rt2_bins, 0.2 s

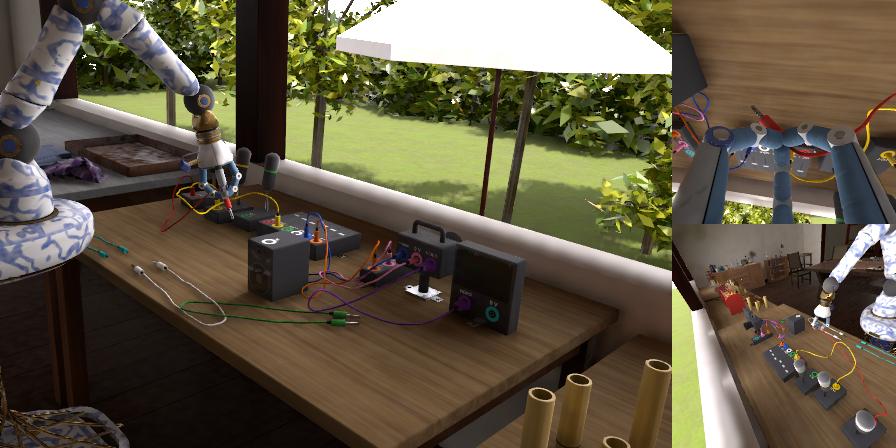R 494 -174 918, 21 -11 -97, 45 89 0, 1, tips 0 -10 131, 7 1 133, -8 2 133. Base. Camera -423 -1510 1376, 67 68 -31, 72 -69 5

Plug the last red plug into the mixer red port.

0 157 137 138 169 108 112 255 128 128 128 127 128 128 128 128 128 128 128 128
